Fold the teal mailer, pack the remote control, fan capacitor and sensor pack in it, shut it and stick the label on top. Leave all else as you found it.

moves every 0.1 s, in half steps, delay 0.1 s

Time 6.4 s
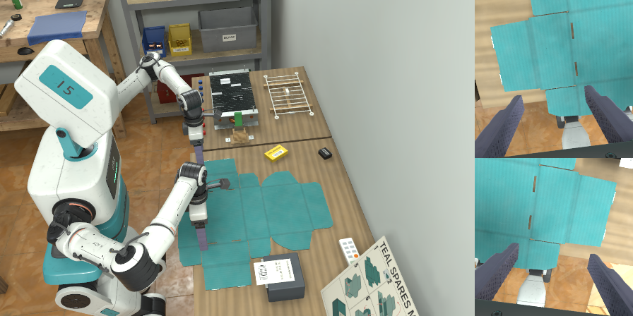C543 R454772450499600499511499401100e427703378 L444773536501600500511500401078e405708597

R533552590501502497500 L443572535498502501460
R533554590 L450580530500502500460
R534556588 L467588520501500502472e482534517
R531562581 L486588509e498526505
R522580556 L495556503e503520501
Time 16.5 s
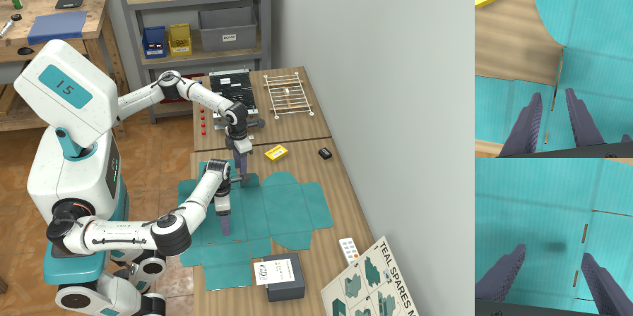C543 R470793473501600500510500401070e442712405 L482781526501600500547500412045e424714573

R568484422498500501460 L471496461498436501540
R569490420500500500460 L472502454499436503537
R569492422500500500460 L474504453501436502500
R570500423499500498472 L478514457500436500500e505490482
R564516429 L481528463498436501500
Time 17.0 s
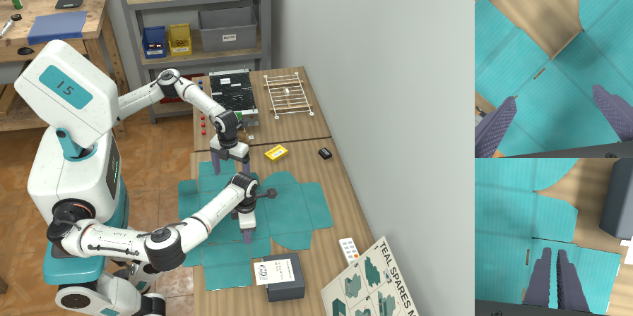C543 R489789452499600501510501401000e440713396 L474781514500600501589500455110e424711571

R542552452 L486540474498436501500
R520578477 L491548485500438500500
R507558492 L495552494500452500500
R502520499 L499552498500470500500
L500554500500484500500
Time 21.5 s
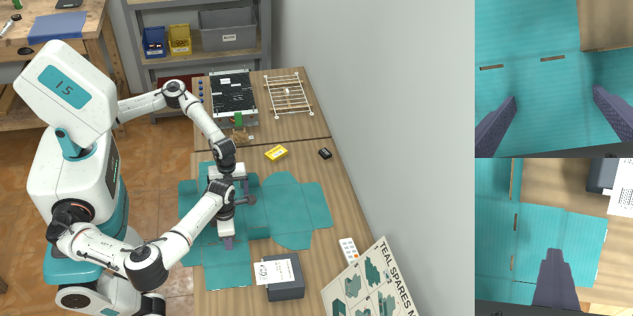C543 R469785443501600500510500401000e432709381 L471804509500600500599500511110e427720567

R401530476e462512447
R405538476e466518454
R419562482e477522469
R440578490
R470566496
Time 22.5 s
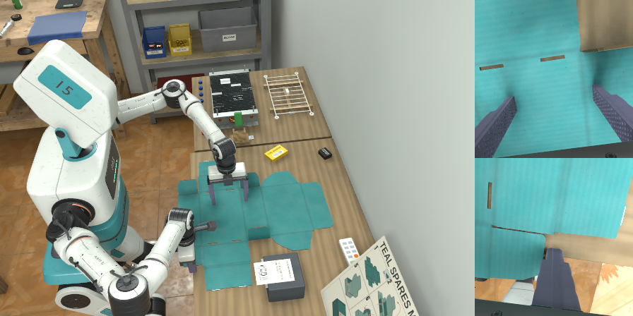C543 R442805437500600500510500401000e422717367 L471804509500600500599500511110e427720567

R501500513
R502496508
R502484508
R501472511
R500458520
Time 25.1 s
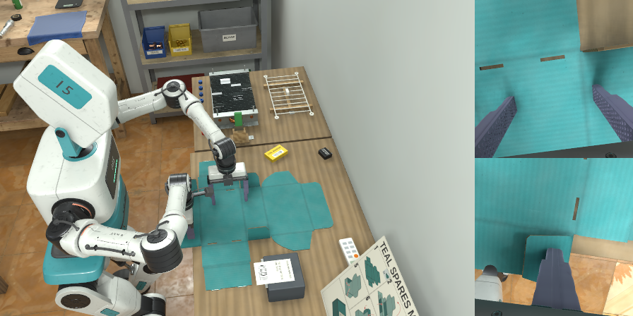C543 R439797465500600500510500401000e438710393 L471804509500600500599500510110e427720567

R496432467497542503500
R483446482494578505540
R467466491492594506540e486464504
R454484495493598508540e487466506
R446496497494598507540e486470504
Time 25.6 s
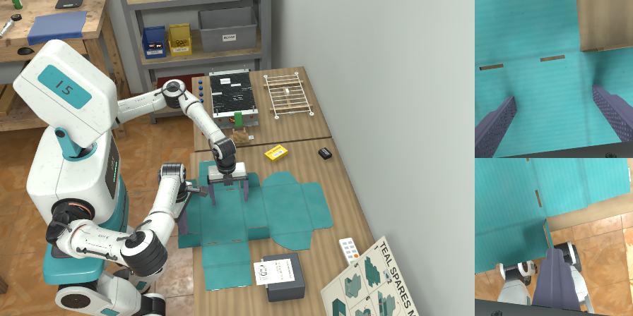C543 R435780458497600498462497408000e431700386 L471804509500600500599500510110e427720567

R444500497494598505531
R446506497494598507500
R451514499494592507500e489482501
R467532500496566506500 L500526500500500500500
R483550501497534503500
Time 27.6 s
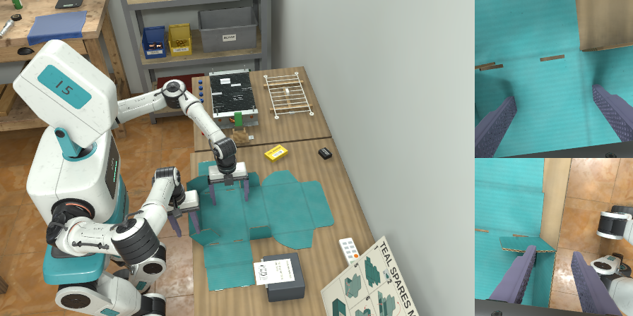C543 R441784460513599501401513490052e428692388 L472804509500600500599500512110e427720567

R541528503502498466500
R537508503503498468500
R535488504503500472500
R524482509502500481500
R509488520
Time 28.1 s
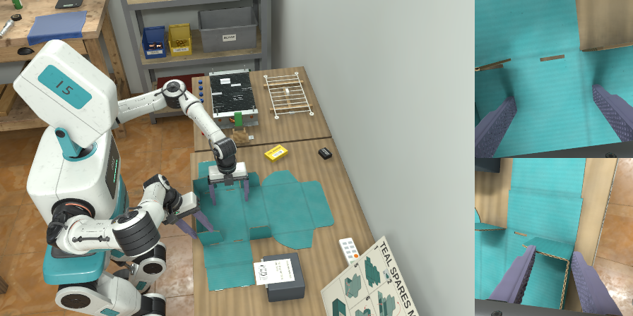C543 R452786461543590504410543491053e428690392 L472804509500600500599500512110e427720567

R503496545500500504500
R501506568500500515489e522498562
R495522575504500533500
R489536576511498548476
R482546581527494554500
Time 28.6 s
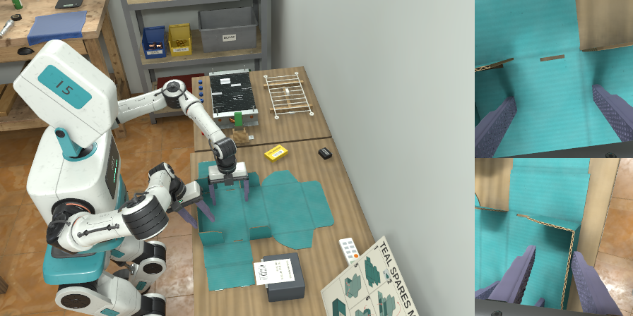C543 R451788474529596505405529491047e435694403 L472804509500600500599500512110e427720567

R480550591545492550484
R483550583554494535500
R488546569553496519500
R487532543539498508500
R486518517523500502480
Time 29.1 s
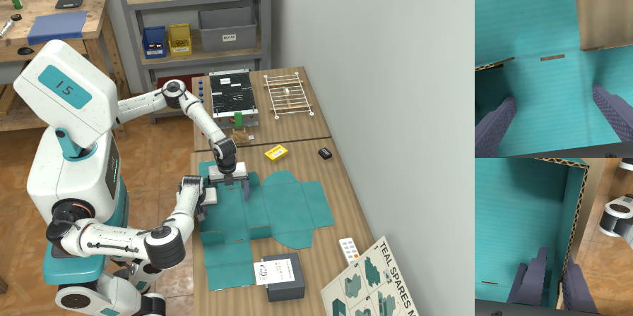C543 R446799493496592540401500490020e440714395 L472804509500600500599500511110e427720567

R489510505
R492508502503500503500
Re499498498
R492510502
R492522502
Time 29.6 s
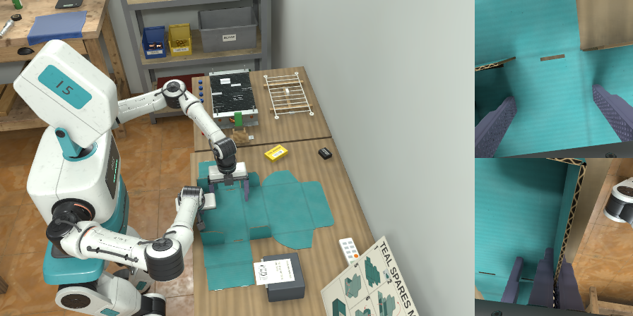C543 R445801496497587549401502489003e439717392 L472804509500600500599500511110e427720567

R492536502
R491538500
hold
R491540500
hold
L496522502
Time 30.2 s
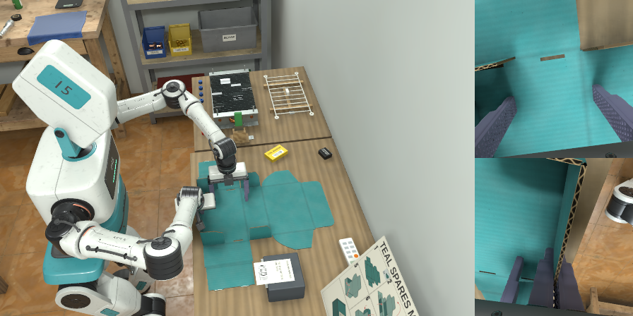C543 R444801496498587549401504489003e439717392 L472804509500600500599500511110e427721567

L496502502
L501480502
L533464509499500498497
L567462517499498498500
L582480524
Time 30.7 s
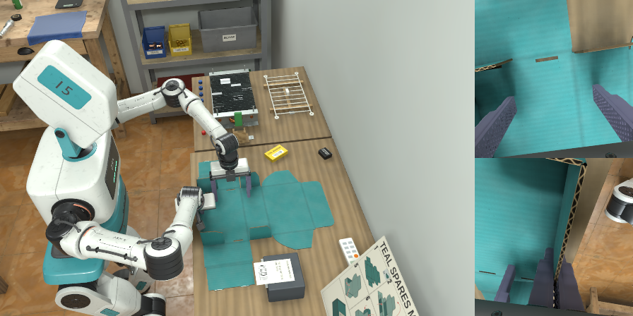C543 R444801496498587549401503489003e439717392 L476799511501600500599499511110e427719567

L581494533
L558502555
L531504567
L512502563
L496502544500500500485e488486532
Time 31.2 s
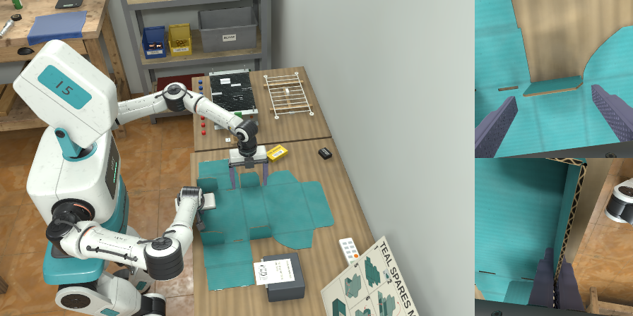C543 R445801496497587549401503489003e439717392 L490797523500600500599500512107e429721564

L481500522e487484530
L473496504500498500496
L474488497
L468482493
L462476493
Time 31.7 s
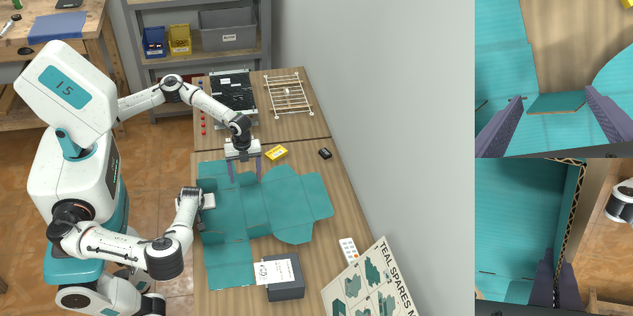C543 R444801496497587549401503488003e439717392 L486794528503600500599497513090e425717572

L455476492499502507495
L450478492500502509500
L446484492499502512491
L443490491500502513500
L441498492500500513491
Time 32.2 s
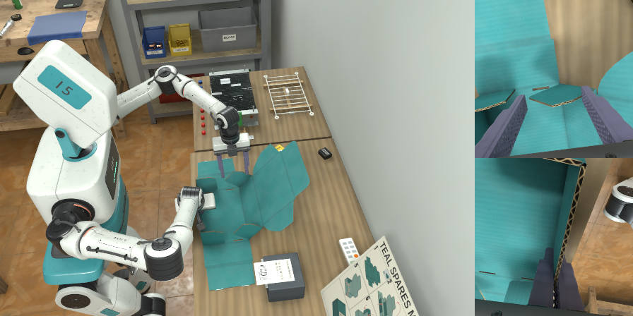C543 R444801496497587550401503488003e439717392 L474784526501600500599499512078e420711578

L443504491499500512500
L448510493500500509494
L453514493
L460518494498500505497
L475522498
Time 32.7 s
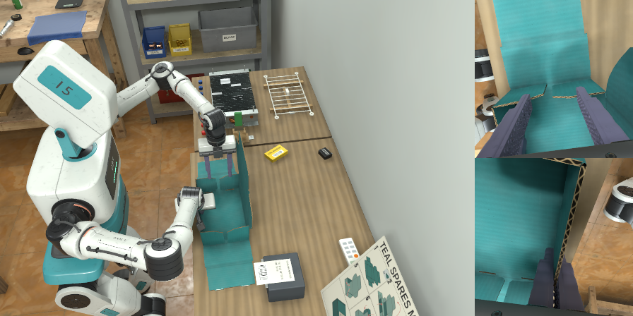C543 R444801496497587550401503488003e439717392 L462785524498600500599502512062e418710582

L487524500
L488526499501502506500
hold
hold
hold
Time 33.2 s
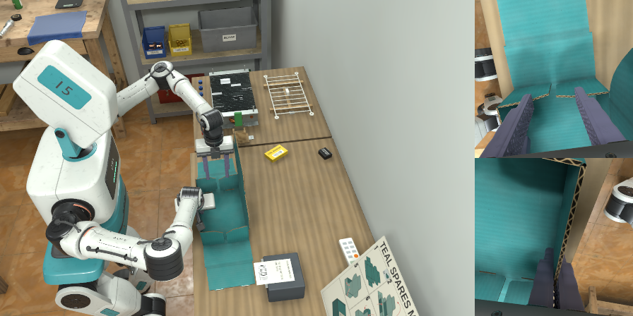C543 R444801496497587550401503488003e439717392 L461785524498600499599502512060e417710584

R496524500
R496512500499504507531
R496510500
hold
hold
hold
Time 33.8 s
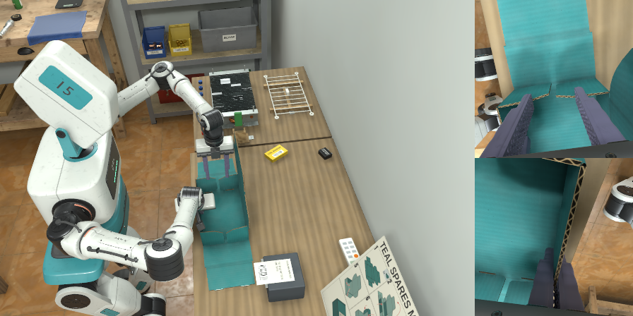C543 R444801496496587549401502489011e439718392 L461785524498600499599502512060e417710584

hold
R500494496
R504460476
R507426453500496500500
R508412441493476494500
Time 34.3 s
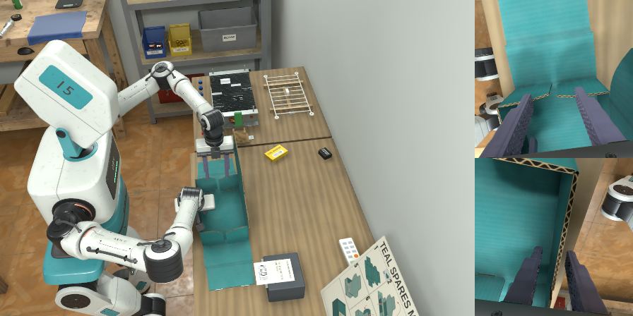C543 R444798493495587549400500490034e438717389 L461785524497600499599503512061e417710584

R510416436486452489500
R516434424483440486500
R522458410481436487466e484480485
R531480400481436487500
R534494398480436485500
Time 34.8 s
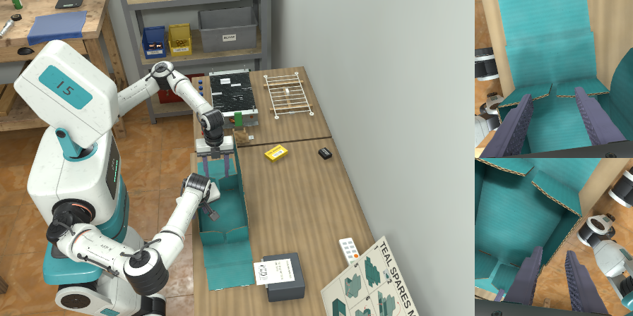C543 R447778473487593535414507450034e431710379 L460785524497600499599503512061e417710584

R535502395480436485500
R537504395479436483500
R541512397479436483500e489500485
R544520400480436485500e489500485
R548534405480436485500e491508486
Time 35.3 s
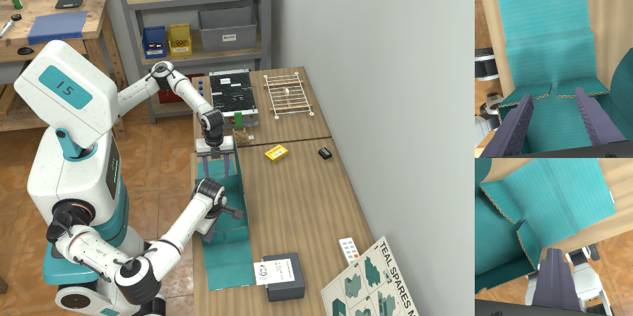C543 R457778445487599510458504409000e427711374 L460785524497600499599503512061e417710584

R552544412480438485500e491512486
R554550417483446486500
R552554423486458489500
R539572442492476493500
R524582462
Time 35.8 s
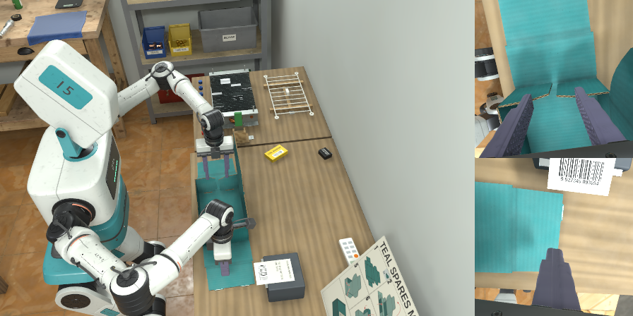C543 R471790421500600491509491401000e424715369 L460785524497600499599503512060e417710584

R513554481
R505518496
R501502502
hold
hold
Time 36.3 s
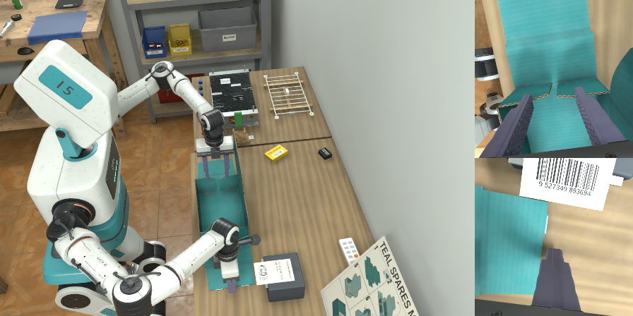C543 R474801416501599490513490401000e424720368 L460785524497600499599503512060e417710584

hold
hold
R501502502
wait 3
R501512502
R500524504
R499518512
R499506518
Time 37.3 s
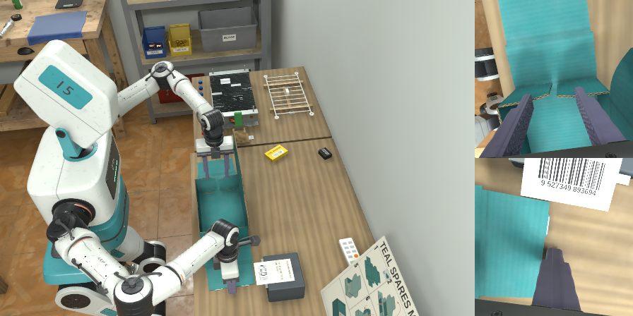C543 R474804417501599490513490401000e424721369 L460785524497600499599503512060e417710584

R499498516
R501492511
R501484511
R500474513
R498460521 L494526501
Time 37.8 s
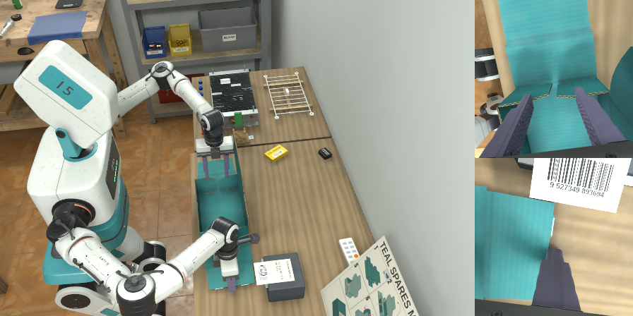C543 R474803418502599489512489401000e425720370 L460785524497600499599503512060e417710584

R496448530e505474511
R494444545e511470519
R494450554504500500500
R493474556519498502500
R494500549533498505500
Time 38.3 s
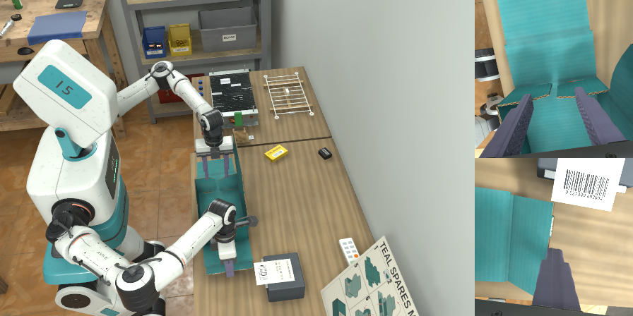C543 R473789425502599489512489401000e427714373 L460785524497600499599503512060e417710584

R495520533538498507500
R500516513536500506540
R501508506523500502540
R502504504509500500540
R502502504503500501540
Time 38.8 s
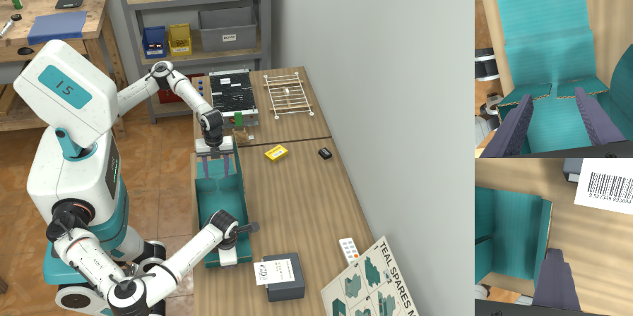C543 R472791432498599516513517402006e422720366 L460785524497600499599503512060e417710584

R503502501500500500523
hold
R502498504
R499480522503500501500
R495464546507500501500
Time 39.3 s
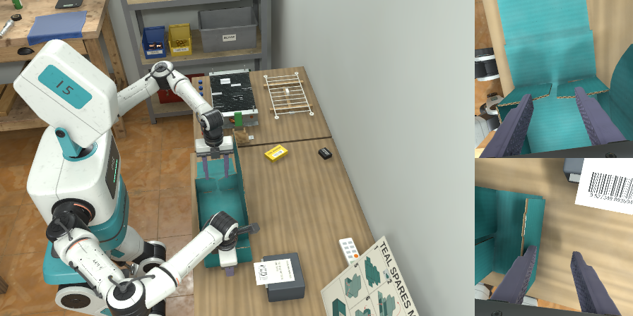C543 R472790432498598517513517402050e422720366 L460785524497600499599503512060e417710584

R494462567510500502500
R491468581510500502500e526482532
R491482586507502501500
R492496583504502500500
R492510579
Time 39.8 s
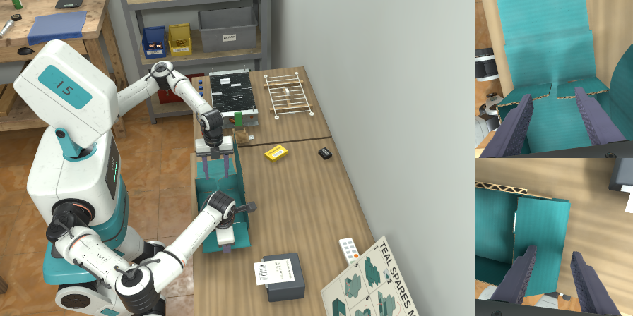C543 R470782450497597524512524404050e427716373 L460785524497600499599503512061e417710584

R494520569503500497497
R502526552502500481500
R512528532500500462494
R521530517495502452500e496484500
R529532506488506446493e504484514
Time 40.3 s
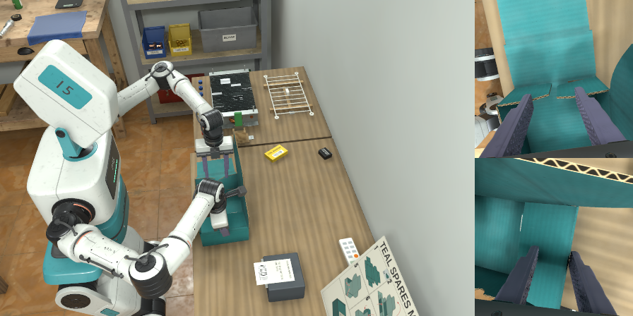C543 R470787466516595525517522404044e432715380 L460785524497600499599503512060e417710584

R537532503486508445500e516500526
R539530499487510444490
R540526495488510446500
R540522495492510449490
R539524489497508455487
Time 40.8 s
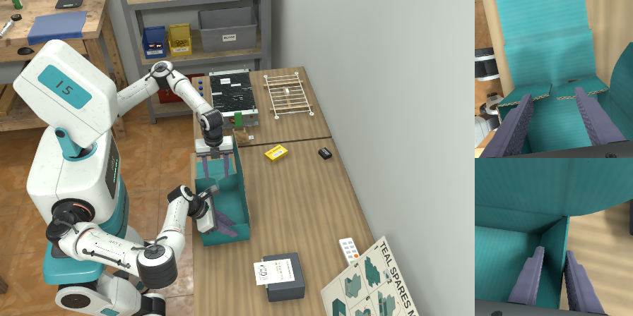C543 R477793467559579513516504401029e437716387 L460785524497600499599503512061e417710584

R530526488503504468490
R524522489501504482491
R515518491497506493494
R514516491
hold
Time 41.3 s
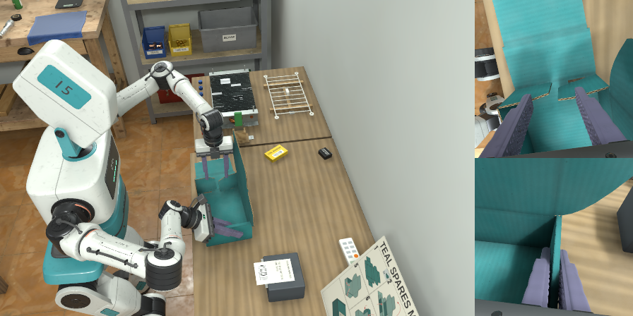C543 R482795466578562514516502401010e438723388 L460785524497600499599503512061e417710584

hold
R514516491497508499497
hold
hold
hold
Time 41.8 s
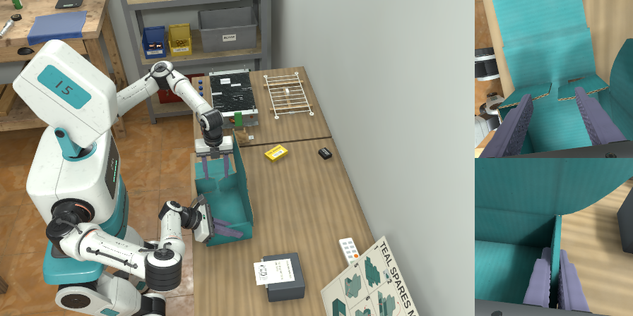C543 R482795466577562514516502401009e438723388 L460785524497600499599503512061e417710584

hold
hold
hold
R513528494497502499500 L498518501
R513542494497498499500 L498510501
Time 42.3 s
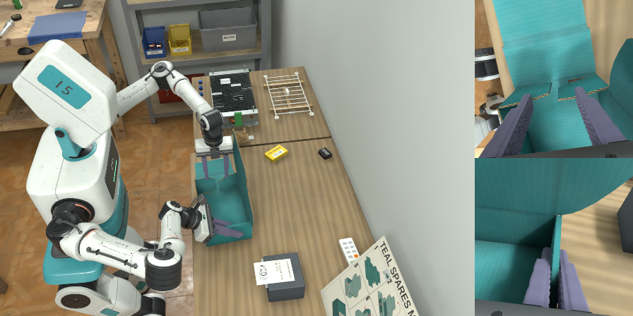C543 R482795466578562514517501401009e438723388 L460785524497600499599503512061e417710584

R512556492496500502500 L500508500
R509562491
R505554491499502507500
R505552491
hold
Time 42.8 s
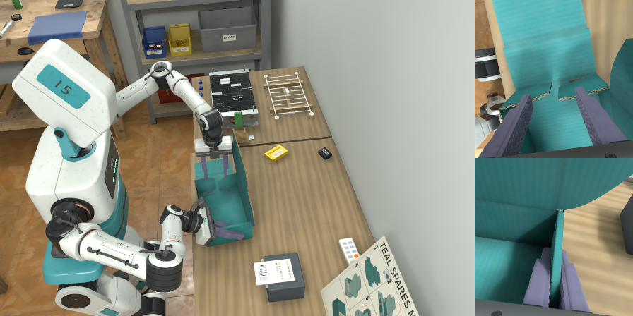C543 R483798466579560515519500402009e438726388 L459785524497600499599503512062e417710584

hold
R509532491501502497495 L480484509501504502500
R509524491 L455460523501514502500
L449460541502540504500
L453478559503564505460e456494549
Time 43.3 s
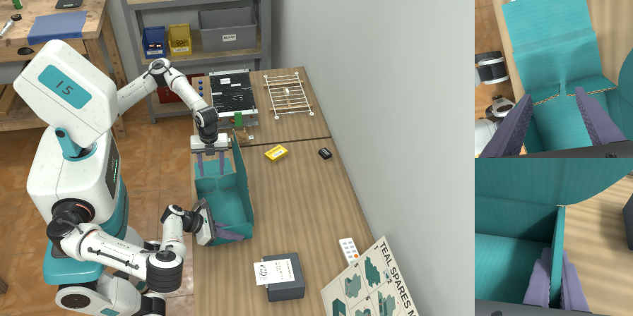C543 R482800466577562515519501402009e438725388 L454781526497600500600503507062e414708587

L466496573502576504460e453504551
L477510579502578504460e453516551
L491524581503576505500e460524543
L507532581504576505500e469524532
L516538578504576505460
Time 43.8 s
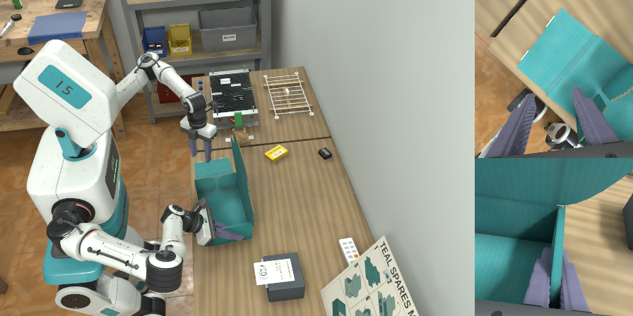C543 R482800466577562515519500402009e438725388 L445780546495600504582506443043e401711601

L522542576503578503478
L523546573503576503500
L520550568503568503500
L516562548503542501500
L511572528
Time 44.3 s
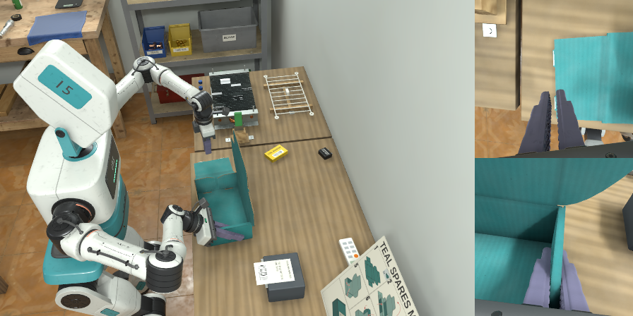C543 R482800466577562515519500402009e438725388 L450792566498600509525510404000e394719608

L506548513
L503516503500500500500
hold
hold
hold
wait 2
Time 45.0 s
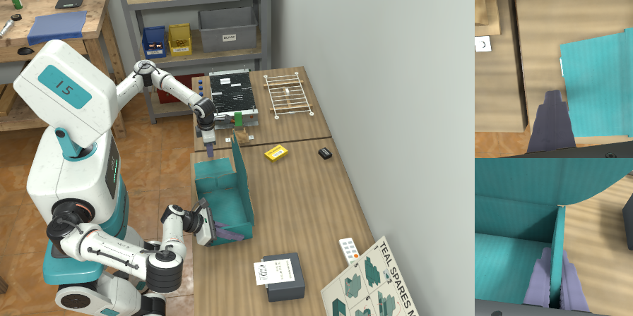C543 R482800466577562515519500402009e438725388 L451801570498599510519510402000e393722608

L504504498
hold
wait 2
L501514497
L500526496e504502498
L501520488e512500492
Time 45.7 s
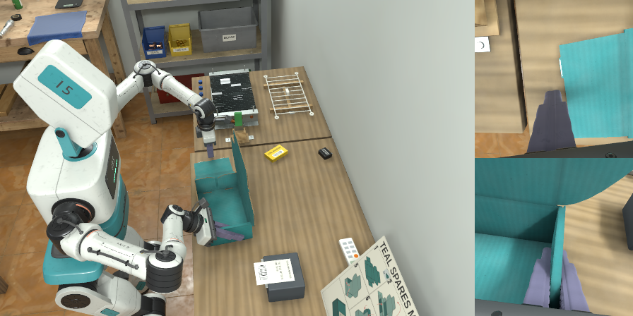C543 R482800466577562515519500402009e438725388 L451802570498599510519510402000e394723608

L506506480e512494492
L506500484e510498493
L505494491
L505484491
L506474489
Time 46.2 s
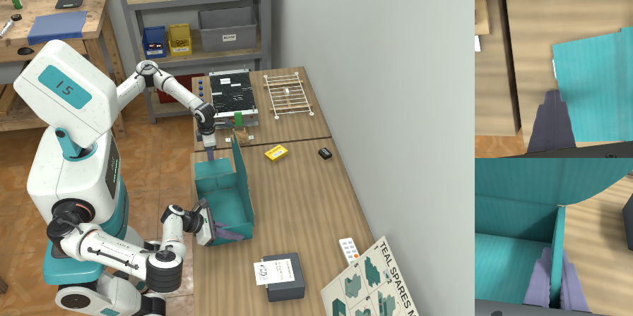C543 R482800466577562515519500402009e438725388 L451804568498599511519511402000e396722607

L506462480
L508450470
L510444456
L512450446495500498500
L513476443481500498500
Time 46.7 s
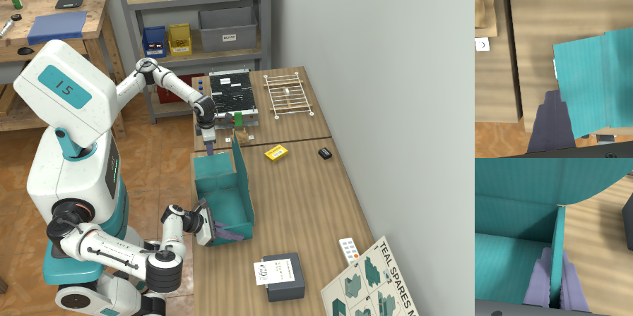C543 R482800466577562515519500402009e438725388 L452792564498599512519512403000e398718605

L510502451467502495500
L507520468460502494500
L505518487464500493540
L504510494478500495540
L503504497490500498540
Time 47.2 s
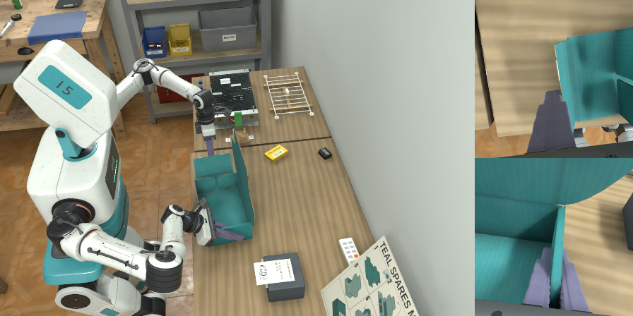C543 R482800466577562515519500402009e438725388 L453791555502599487519486403000e392721609

L504502498498500501540
L504502498500500500540
L504502498500500500523
hold
hold
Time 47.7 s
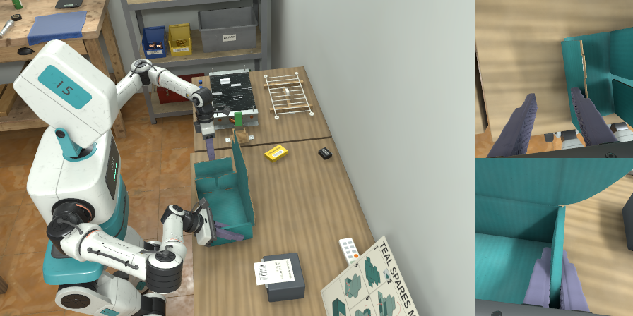C543 R482800466577562515519500402009e438725388 L453791554504598483519482403050e391722610

L505500496
L507482477497500499500
L510464456493500499500e518480487
L516462435491500500500
L518470421491500500500
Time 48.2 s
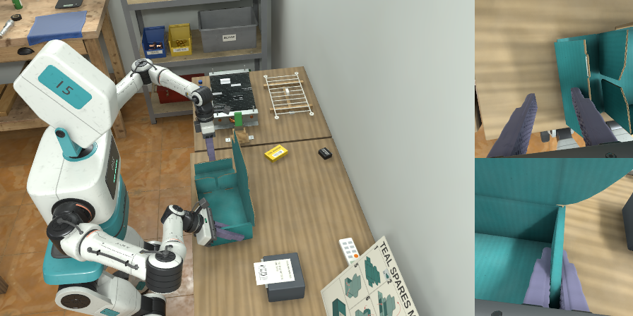C543 R482800466577562515519500402009e438725388 L454786550504598480519480404050e393720609

L519484416493500499500
L519498418495500498500
L517512424
L517520433499500498497
L519526451505500482500e523496478
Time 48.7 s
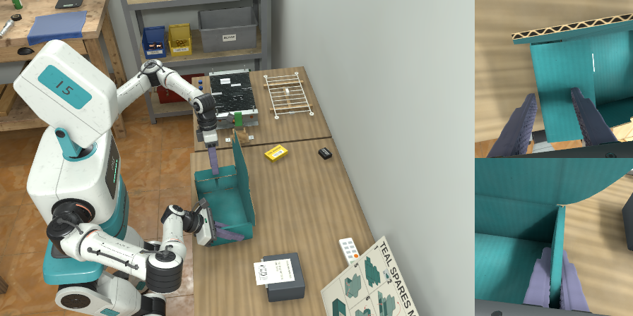C543 R482800466577562515519500402009e438725388 L459783526506597475518475405050e407718598

L523528474513500465494e503488497
L527530492521498455500
L532534503526494452493
L535534508530492451500
L536532512530490451490
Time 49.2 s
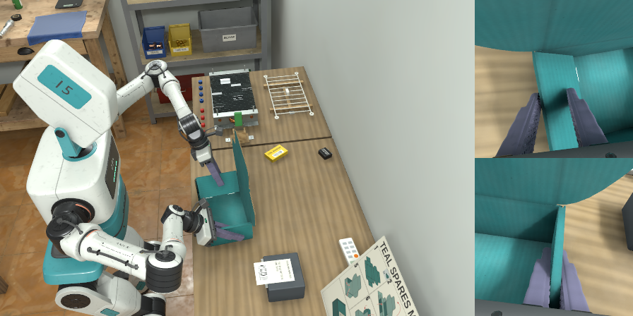C543 R482800466577562515519500402009e438725388 L465790521541591493514486402038e411716593

L538528515526490452500
L538524515523490454487
L534526522516492459500
L531524519509498467490
L522526519505498482500
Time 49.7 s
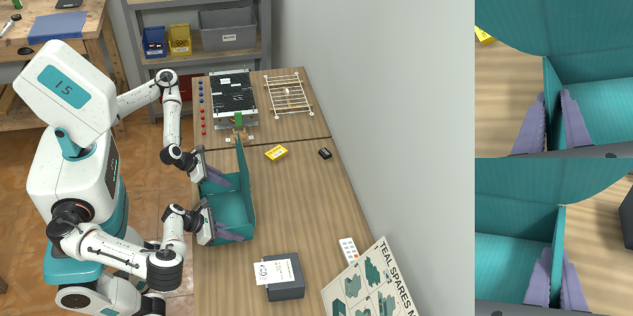C543 R483800465577563513516500401009e439725389 L472794524573568513518499402019e418721585

L517522512505494496495
L511514510
L510514508503494501500
hold
hold
